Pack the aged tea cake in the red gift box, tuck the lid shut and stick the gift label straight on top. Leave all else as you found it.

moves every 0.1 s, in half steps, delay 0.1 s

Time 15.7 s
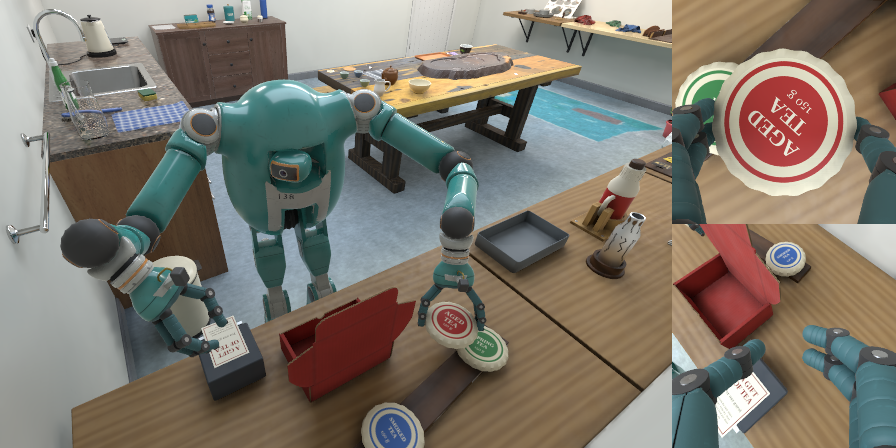C538 R449637346566575489484500401032t500475645i512524646m488524646e390636408 L568677387502590457400505507114t500566646i512435647m488435647e589630484

L426490566500486500500
L410490548502486500500
L401490530502486502500
L396488509500486502500
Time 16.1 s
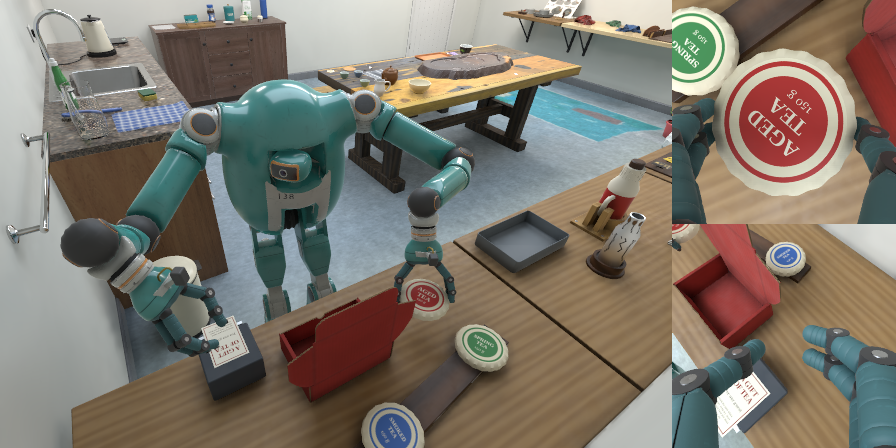C538 R449637346566575489484500401032t500475645i512524646m488524646e390636408 L554675402506590457400505496114t500566646i512435647m488435647e591631489

L396490495500488500500
L398492479500488500500e432520424
L402492468500490500500
L405494456500490500500
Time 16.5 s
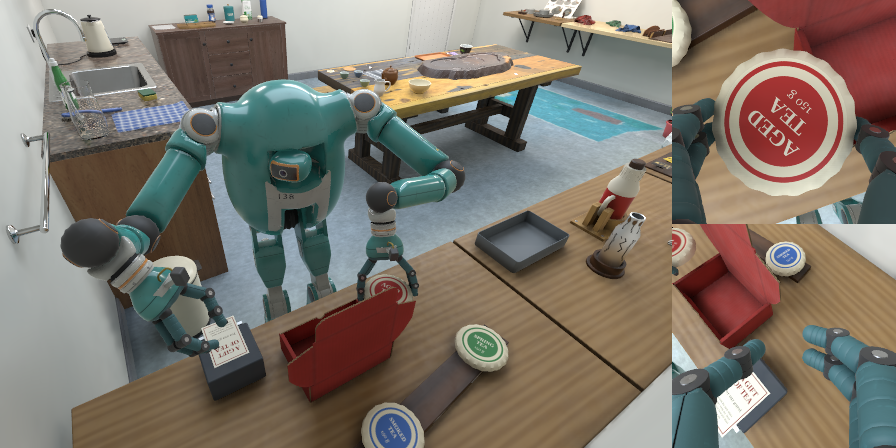C538 R449637346566575489484500401032t500475645i512524646m488524646e390636408 L531673402510590458401505486114t500566646i512435647m488435647e580636475

L411494447500490500500
L418496440500492502500
L428496437498492500500
L445496446498494500500
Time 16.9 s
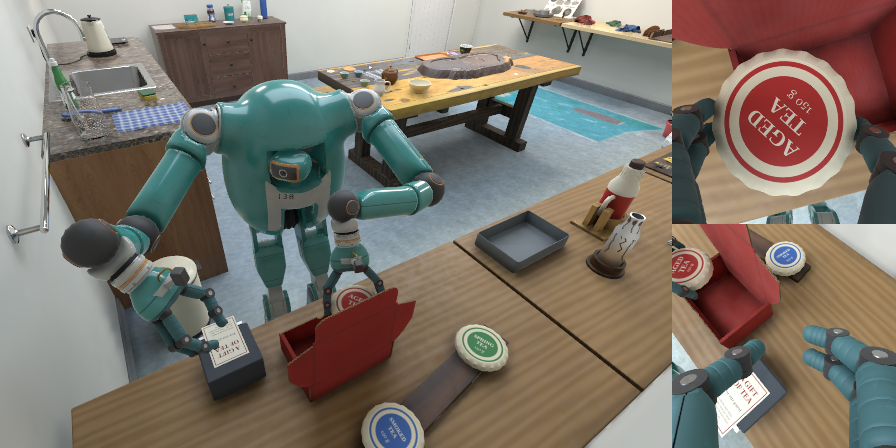C538 R449637346566575489484500401032t500475645i512524646m488524646e390636408 L511672391513590459402504479114t500566646i512435647m488435647e562635459

L459498460498496500500
L479500479
L495498493
L502498500500500502500
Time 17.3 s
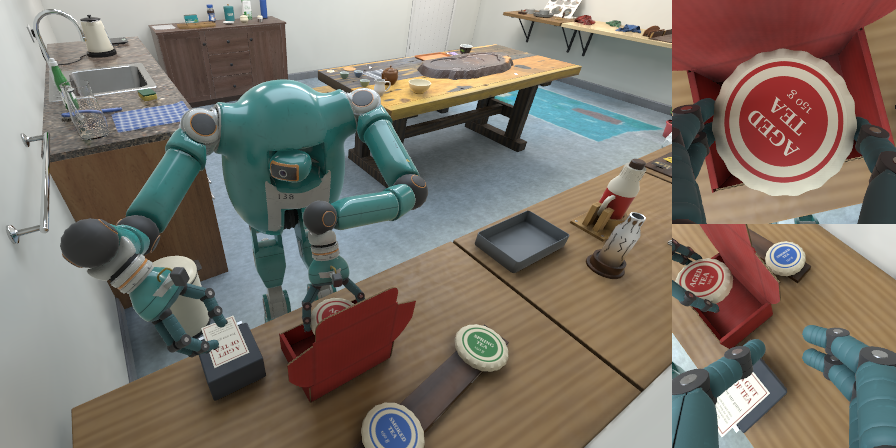C538 R449637346566575489484500401032t500475645i512524646m488524646e390636408 L502672381515590459403505475114t500566646i512435647m488435647e550632452

hold
L500502500
L501518492e493514503
L502536486
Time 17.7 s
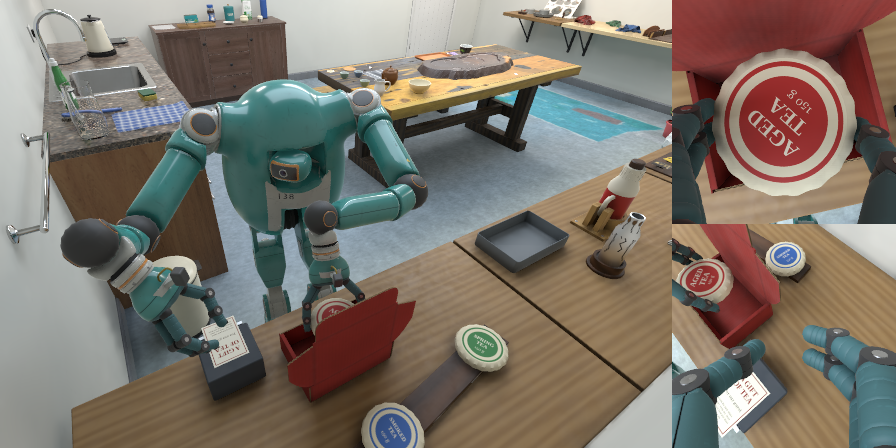C538 R449637346566575489484500401032t500475645i512524646m488524646e390636408 L502672381515590459403504475114t500566646i512435647m488435647e551632452

L502546486
L502548488
L501552494
L500552498
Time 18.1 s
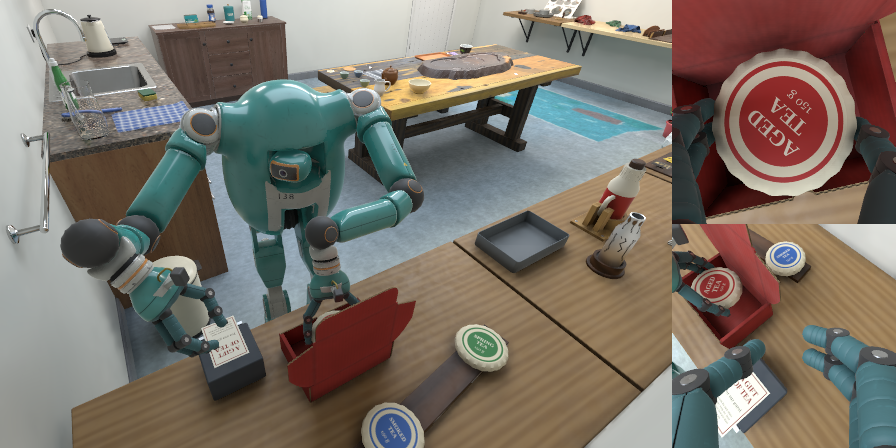C538 R449637346566575489484500401032t500475645i512524646m488524646e390636408 L503681378515590459403504475114t500566646i512435647m488435647e549636453

L500546498
L502542498
L502534498
L500526500
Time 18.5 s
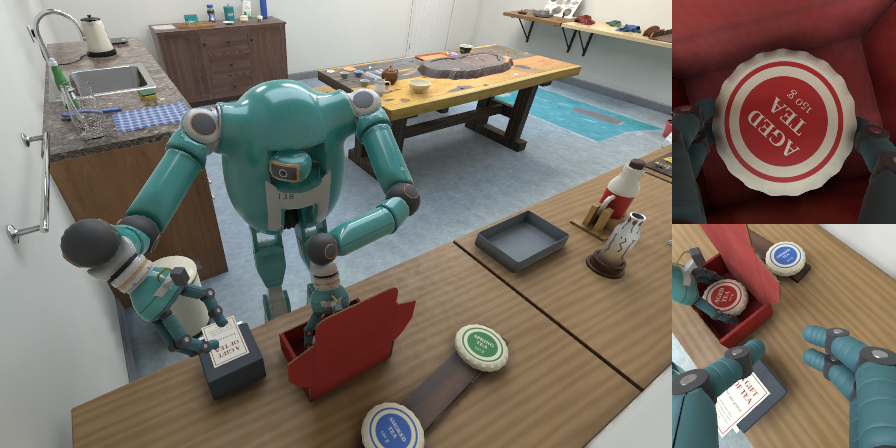C538 R449637346566575489484500401032t500475645i512524646m488524646e390636408 L503692378515590459403504475114t500566646i512435647m488435647e547641454

L498514502
hold
L500504500500500498500
hold
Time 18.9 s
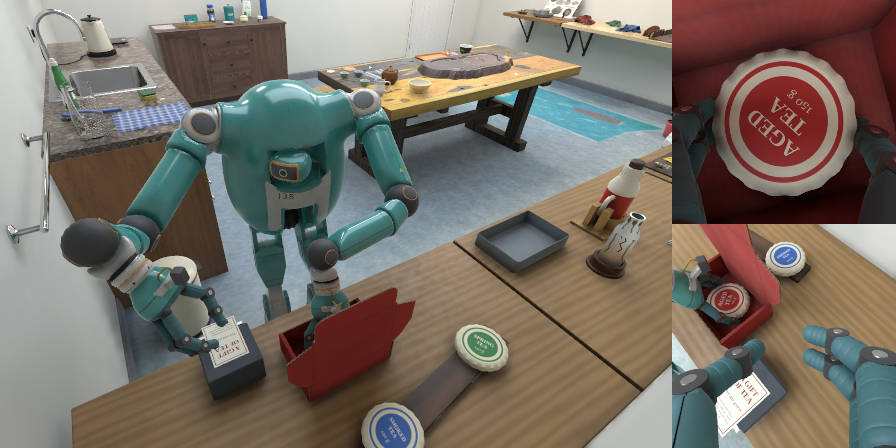C538 R449637346566575489484500401032t500475645i512524646m488524646e390636408 L503695378514590458403503475114t500566646i512435647m488435647e547642455

Lt500491502i500508501m500507501
L502502500t500497501i500503501m500502501
Lt500501500i500499500m500499500
L500500500t500502500i500498500m500498500
L500498500t500503500i500497500m500497500
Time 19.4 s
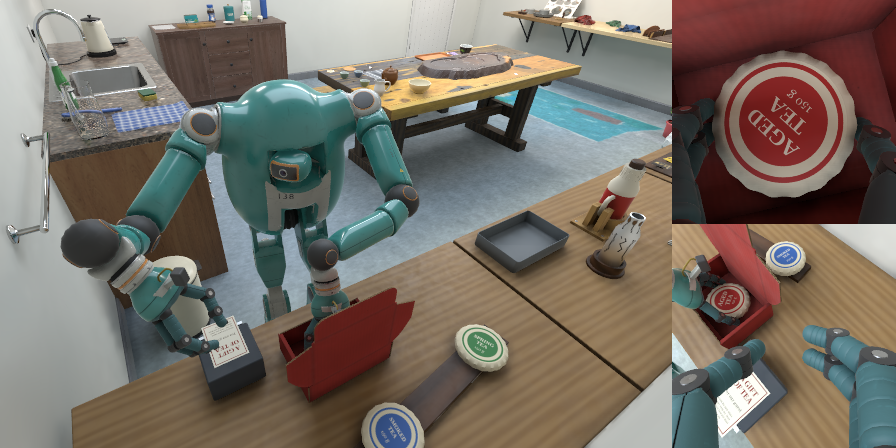C538 R449637346566575489484500401032t500475645i512524646m488524646e390636408 L503695378514590458403503475117t500568646i512434647m488434647e547642455

L500494500t500504500i500496500m500496500
L500488500t500511497i500489497m500489497
L500482500m500491497
L500476500
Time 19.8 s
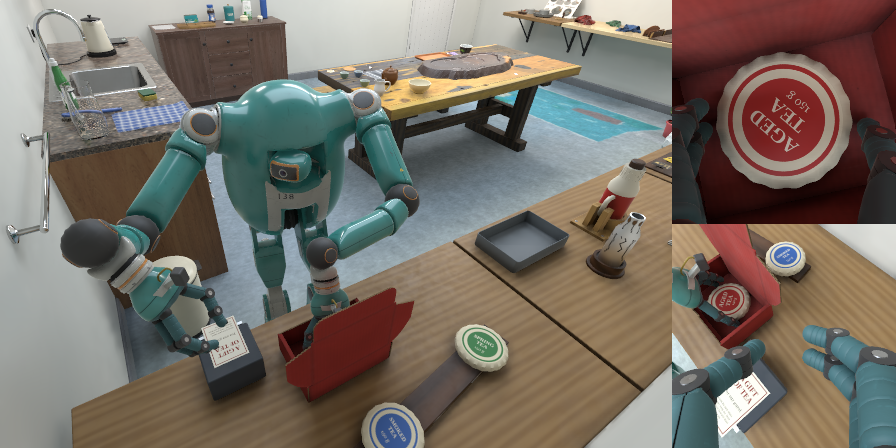C538 R449637346566575489484500401032t500475645i512524646m488524646e390636408 L503694378515590458403504475126t500576644i512426646m488426646e547641455

L500470500t500502499i500497499m500497499
L500466500
L500478500
hold
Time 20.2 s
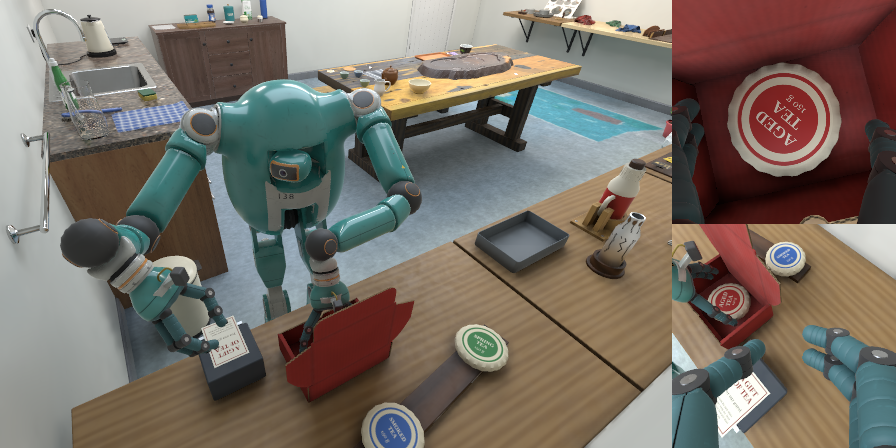C538 R449637346566575489484500401032t500475645i512524646m488524646e390636408 L503687378515590458403505475126t500580643i512421644m488421644e548638454

L500500500
hold
R502500500 L500494500t500492503i500505503m500506503
R512502500495494505500 L497470506500502500500t500484503i500513503m500514503e506496501
R525502497492490511500 L498442514498506502500t500486502i500513502m500513502
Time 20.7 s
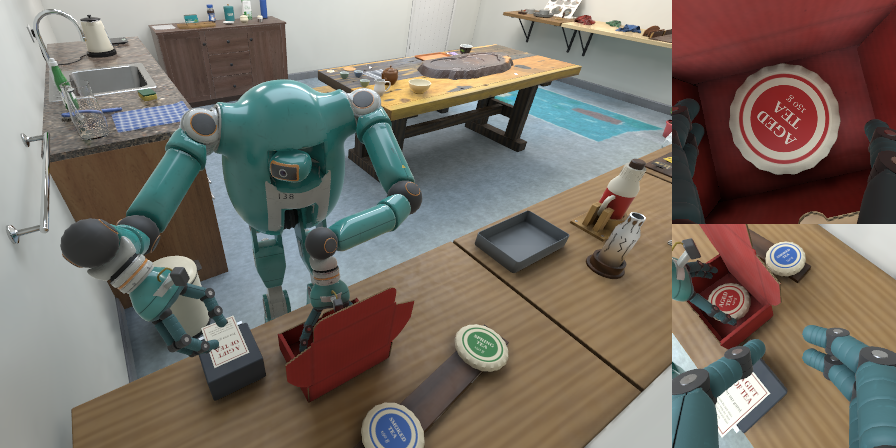C538 R450637346566575489484500401032t500475645i512524646m488524646e390636408 L503686378515590459403505475126t500579644i512422645m488422645e548638453

R533502497490486517500 L505424523492522503500t500494500i500512500m500512500
R539504497487484520500 L514416528486536502500t500497500i500511500m500511500
R545506498484480524500 L523418534486546502500t500494500i500511500m500511500
R547506499486478524500 L533420539490550499500i500512500m500511500
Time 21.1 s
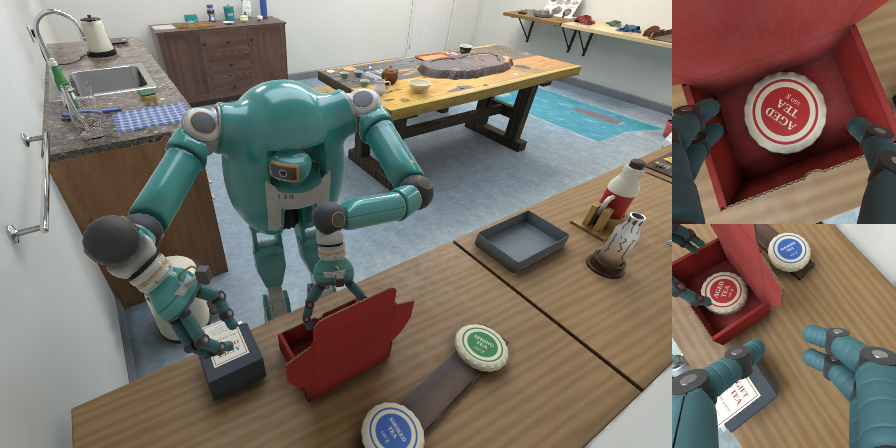C538 R456638345558581490495491401032t500475645i512524646m488524646e395632406 L504671382507587451401502490109t500565646i512439647m488439647e558634456

R547506499488478525500 L544424543502546488500t500493500i500511500m500511500
R547506497488478525500 L557428540511540479500t500492500i500511500m500511500e551444522
R547506497488478525500 L567434526518542474500t500492500i500512500m500511500e540440516
R549506497488478525500 L576444509522546473500t500491500i500512500m500512500
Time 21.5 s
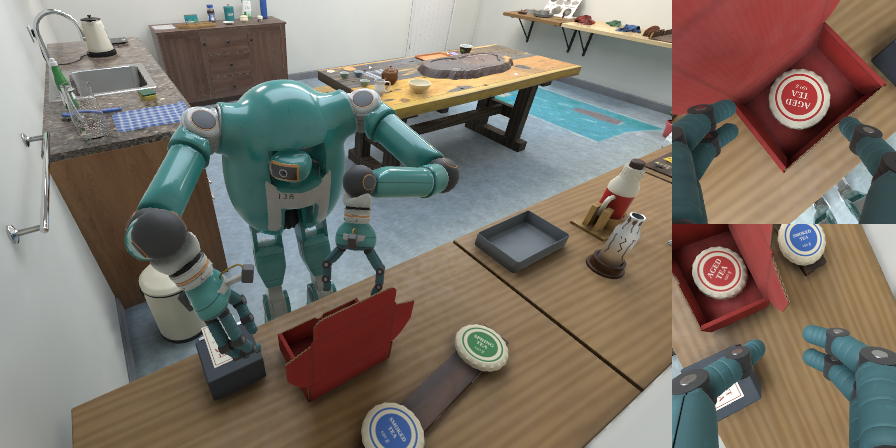C538 R466639345544589490514482403032t500475645i512524646m488524646e405626402 L513654391496587450404510525087t500557646i512453647m488453647e573624463

R547506497490476525500 L576456489524548475500t500491500i500512500m500512500
R545504496493476523500 L575466472522550477500t500491500i500512500m500512500
R541504498495480521500 L571478456521550479500t500491500i500512500m500512500
R535504497495482518500 L566486449521548481500t500491500i500505500m500506500
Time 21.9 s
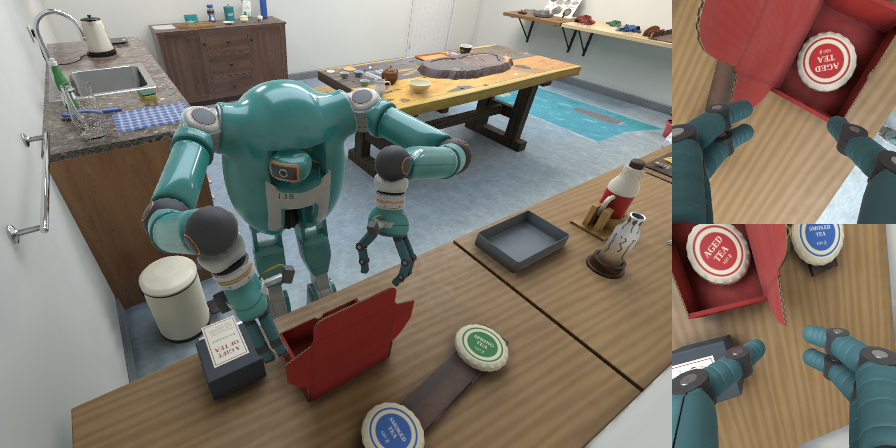C538 R476641344528595490536480409032t500475645i512524646m488524646e417618400 L530644390497594466422519560062t500546646i512467647m488467647e578611464

R529504498496484514500 L551492453516540484500t500489500i500505500m500505500
R520504499497490510500 L536496463512530490500t500488500
R510502499499496506500 L519498479507518493500i500501500m500501500
R504500499500498502500 Lt500491498i500508498m500508498
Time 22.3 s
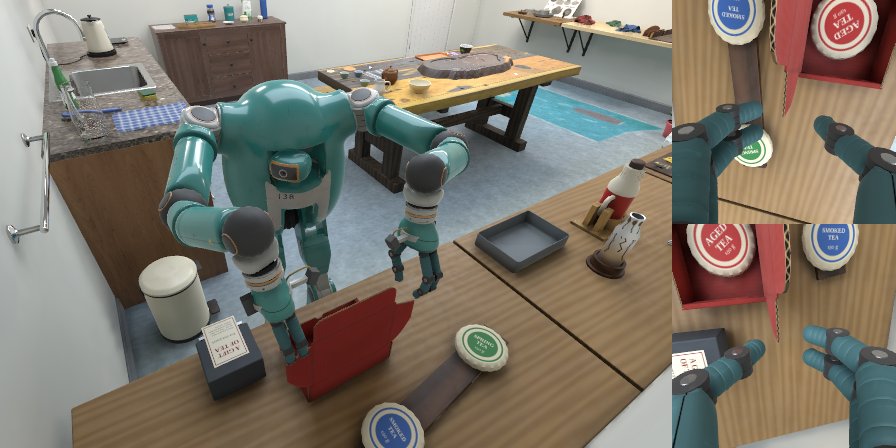C538 R483642344519598490548482414032t500475645i512524646m488524646e426613401 L541642380499598479446517582042t500533646i512474647m488474647e571604458

Lt500496500i500501500m500501500
Lt500492498i500506499m500505499
R500504500t500504500i500496500m500496500 L500504500t500497501i500503501m500503501
R500520500t500505500i500495500m500495500 L499522496t500496500i500504500m500504500
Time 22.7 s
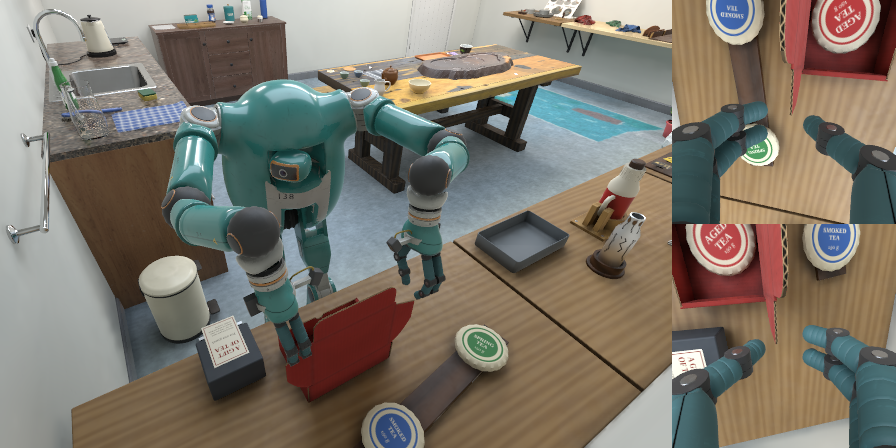C538 R483642344518598490549483415032t500475645i512524646m488524646e427612401 L542642379500598480449517584029t500525645i512478646m488478646e570603457

R502538498 L497540492t500497500
R505546497t500503499i500497499m500497499 L495546491t500494498i500505498m500505498
R506544499t500512496i500491497m500491497 L495540493t500498500i500501500m500501500
R504540501t500503499i500497499m500497499 L496538497t500496499i500504499m500504499
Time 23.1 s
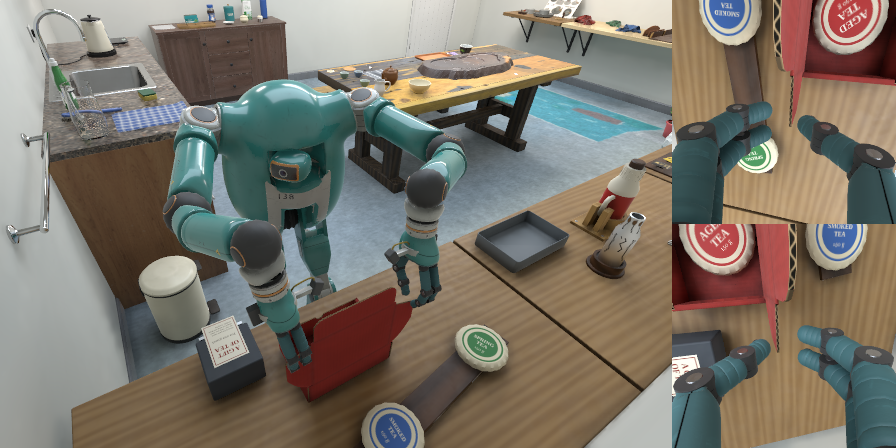C538 R484649343518598491549483414023t500480645i512519646m488519646e426616401 L542649378500598480448517584020t500520645i512483646m488482646e570607457

R504534503t500509497i500493498m500493498 L496534497t500501501i500498501m500498501
R502520502t500495502i500503502m500503502 L498520498
L500506500m500498501
hold
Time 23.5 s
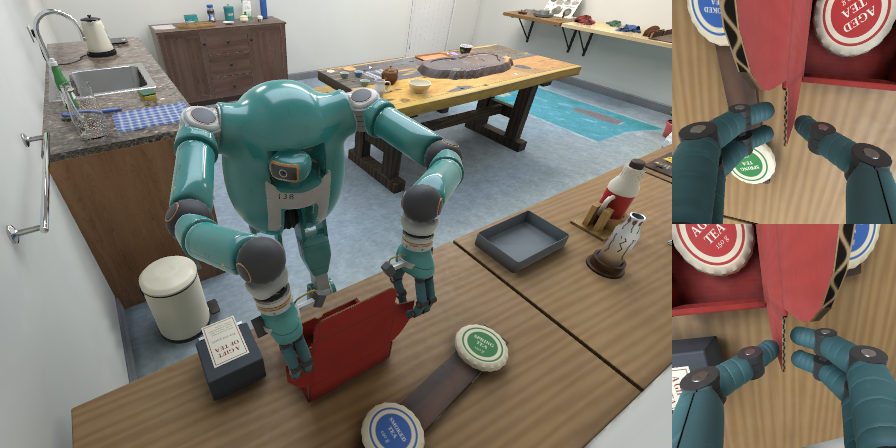C538 R484656344518598491549483414010t500487643i512514645m488514645e426620402 L541656377500598480448517584018t500518645i512483646m488483646e569610457

hold
Rt500503501i500496500m500496500 Lt500497500i500504500m500504500
Ri500495500m500495500 Lt500496500m500505500
Rt500504500i500495500m500495500 Lt500496500i500505500m500505500
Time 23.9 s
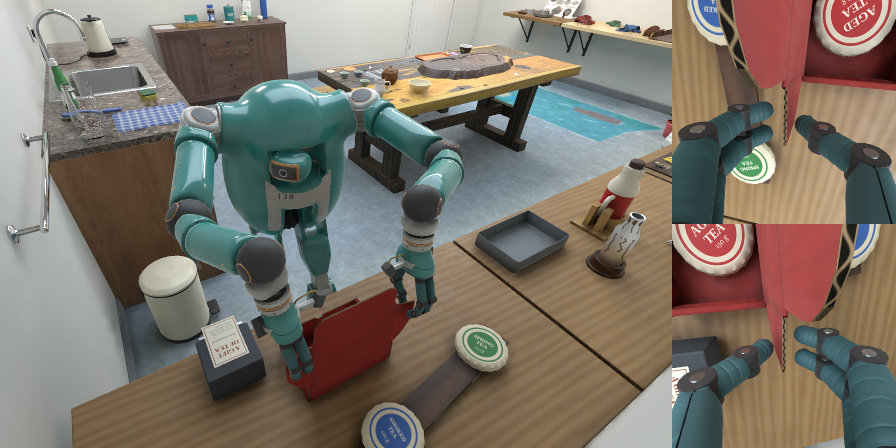C538 R484656344518598490549483414016t500483645i512516647m488516647e426620402 L541656378500598480448517584017t500518645i512484646m488484647e570610457

Rt500505500i500495500m500495500 Lt500496500i500505500m500505500
Rt500505500i500495500m500495500 Lt500496500i500505500m500505500
Rt500505500i500495500m500495500 Lt500496500i500505500m500505500
Rt500505500i500495500m500495500 Lt500496500i500505500m500506500
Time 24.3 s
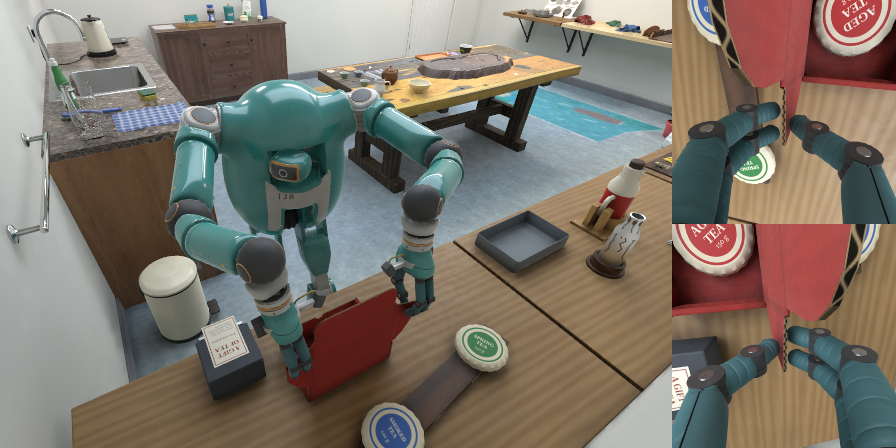C538 R484656344518598490549483414004t500488646i512510647m488510647e426620402 L541656378500598480448517584006t500513645i512489647m488490647e570610457

Rt500505500i500495500m500495500 Lt500496500i500505500m500506500
Rt500503499i500498499m500498499 Lt500499500i500501500m500501500
Rt500506497i500496498m500496498 Lt500497498i500502499m500503498
Rt500509495i500494496m500494496 Lt500494497i500504498m500505497
Lt500492496i500505497m500506497
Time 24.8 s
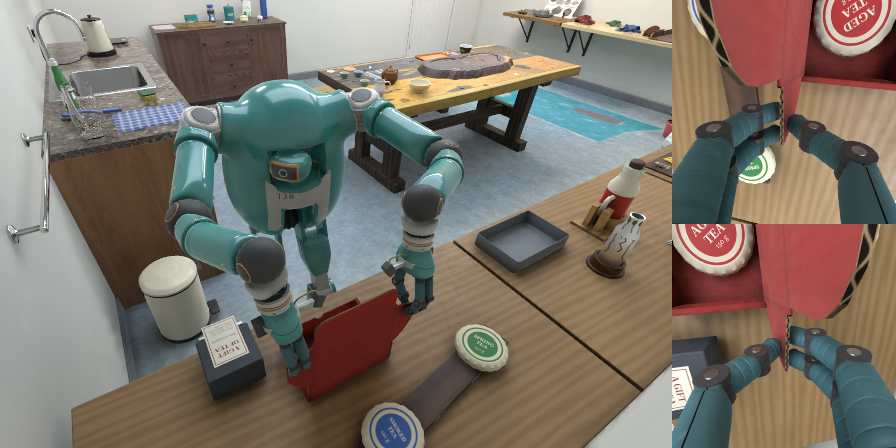C538 R484656344518598490549483414000t500490646i512508647m488507647e426620402 L541656378500598480448517584001t500511646i512493647m488493647e570610457

Rt500509496i500493497m500493497
Lt500492497i500505498m500506497
hold
hold
R497500504500514500500 L495500503500484500500
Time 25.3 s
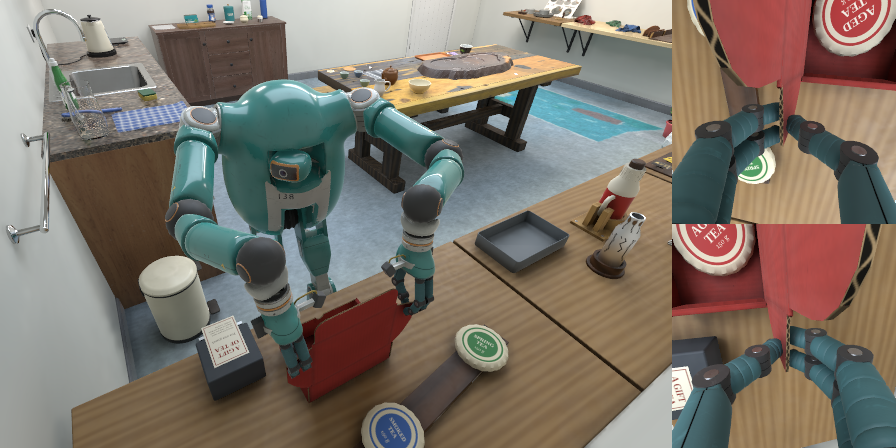C538 R484656344518598490549483414000t500491645i512507646m488507646e426620402 L541656378500598480448517584000t500509645i512493646m488494646e570610457

R497500510500530500500 L493500509498468500500
R496500516500542500500 L488500510500458500500
R497498518502548500500 L486500510502452502500e489508492
R499500518506550499500 L482500510503450507500
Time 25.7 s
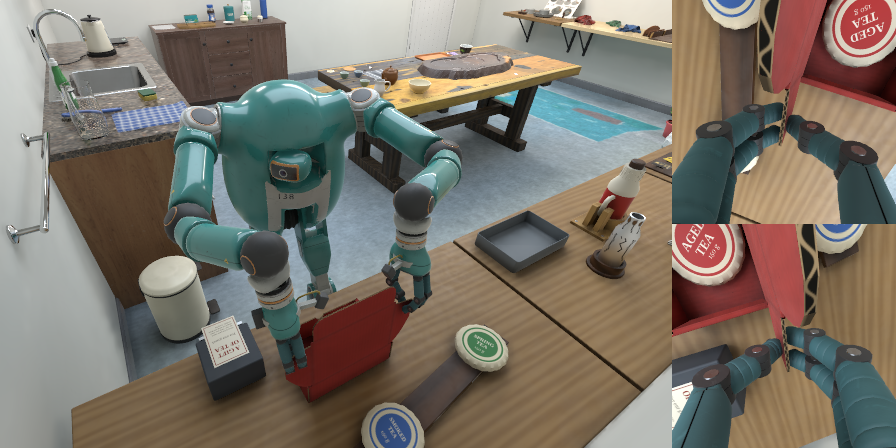C538 R483656346514598486526483405000t500491645i512506646m488508647e424623402 L539656379505598481429517568000t500509645i512494646m488492647e569610457

R503500521510550499500i500495498m500490496 L483500508505448509500m500509496
R507498519514550498500 L481498505506450513500
R509498520517550496500 L479498505506452517500
R511500522519548495500 L477500503503452519500
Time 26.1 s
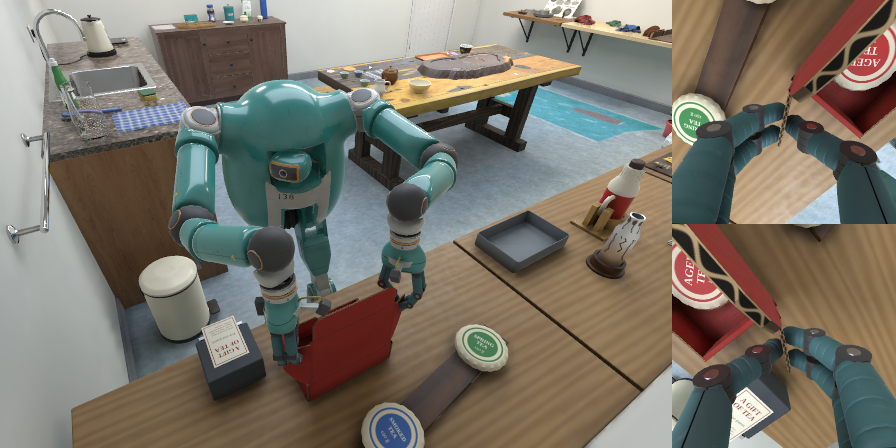C538 R483656349510599490488491401000t500492645i512506646m488509647e426625403 L537656381505599487408509537000t500508645i512494646m488491647e567611455

R509500522518548490500e508502503 L477500503501452520500
R509502522516548486500e490504501 L477502503497452522500
R509504522514546484500i500492497m500492497e474508496 L475504505493452521500
R509506522513546480500e462518497 L475506505489454521500
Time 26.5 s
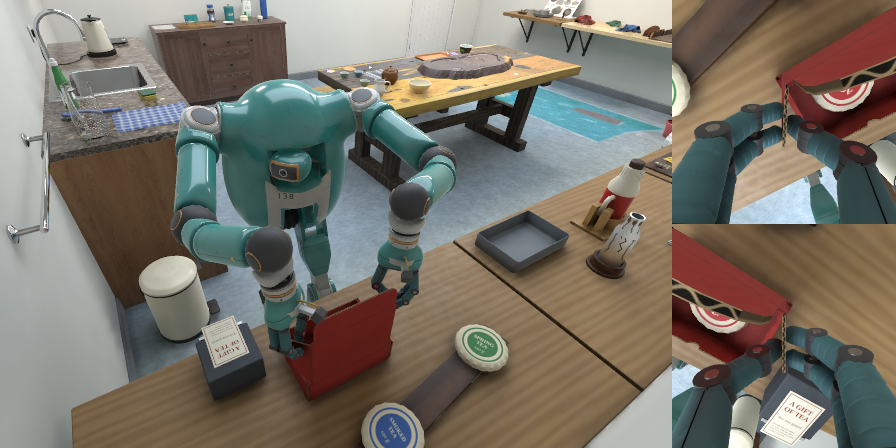C538 R484656354514599498453505412000t500492645i512508647m488507646e427625403 L532656382495599487400495501000t500509645i512492646m488493646e566614455

R507508523510544475500e451528501 L477508505483456520500t500494497i500507497m500507498
R506512527506540471500e444550510 L477512509477458519500
R504518531501534466500m500494498 L476516513469464516500
R497524534494526459500 L475522521462472513500i500508497m500504499e537564550
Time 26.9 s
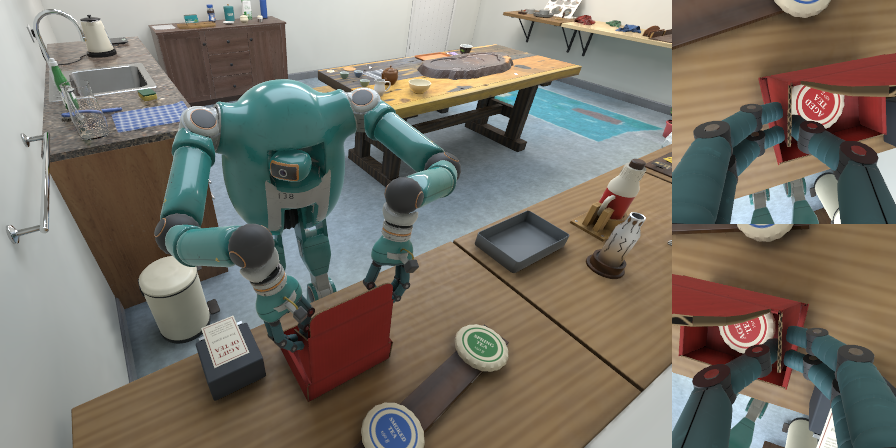C538 R485657359532595495430520432000t500491646i512509647m488505646e417631404 L527657384489595470407479470000t500510645i512492646m488495646e572621461

R493530537486518456500m500496499 L474528525455482506500e534568557
R488540539476506458500 L476538529452492495500e528566559
R486548538467498465500 L477544533452500485500t500491496i500507498m500503499
R482556538461488476500 L477552535459510476500
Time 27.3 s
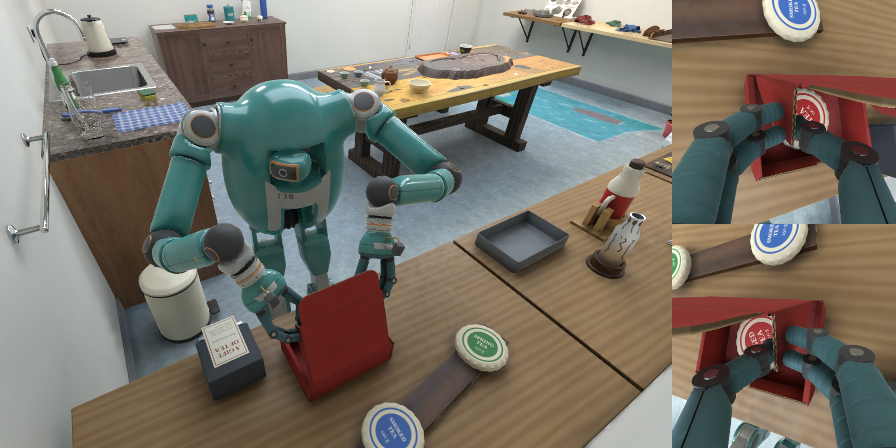C538 R482662366557579477430532436000t500490646i512509646m488505646e400652415 L523663390494579439411469468000t500511645i512492646m488495646e579634472

R481558534460482486500 L479554533468518471500
R485546522470478498500 L488542525483522475500
R491530509483478506500 L496526514499524482500
R498516502493484507500 L497512504
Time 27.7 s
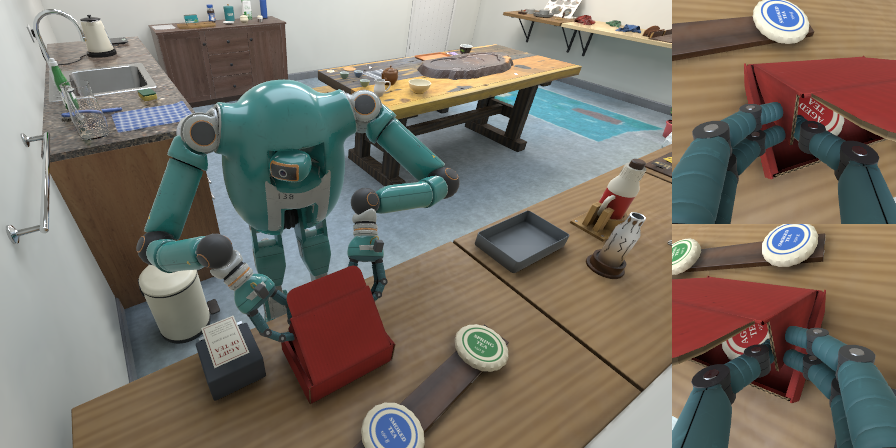C538 R477671371566567465440519422000t500490646i512509646m488506647e386665430 L520671396499567425403481484000t500510645i512492646m488494646e582643481

L496508501
R504508503
L496502499500504500500
hold
